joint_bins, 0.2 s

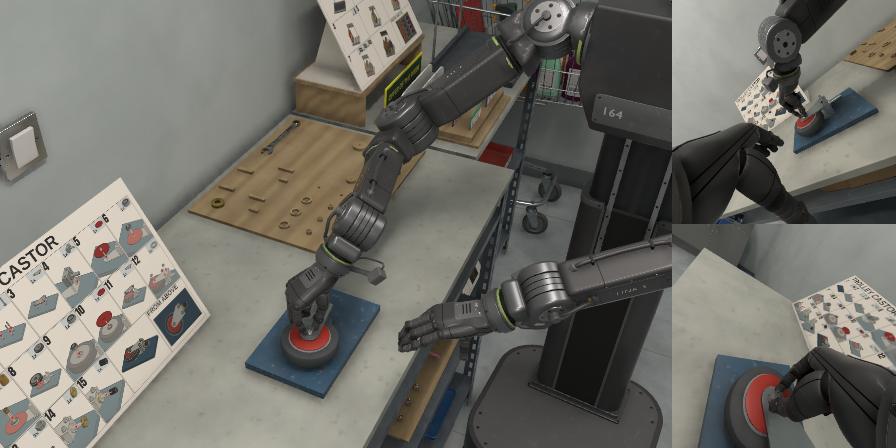R joints 39 41 -40 74 23 -66 56, 619 -381 72, 0 -1 -100, 84 -54 0, 2, tips 13 29 105, 15 49 106, 5 37 59, -8 34 52, -18 34 48. L joints 75 1 -103 56 104 -18 -23, 589 -168 116, 12 -27 -96, -41 87 -29, 81, tips 13 10 103, 18 -89 104, 3 -90 105, -11 -90 102, -24 -88 86. Torso joints 834. Base. Camera 1316 101 938, -68 -41 -61, -52 85 0

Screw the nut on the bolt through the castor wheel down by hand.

128 128 128 128 128 128 128 0 128 129 127 128 127 127 128 128 128 128 128 128 128 128 128 128 128 128 128 128 128 128 255 128 128 128 128 128 128 128 128 128 128 128 128 128 128 128 128 128 128 128
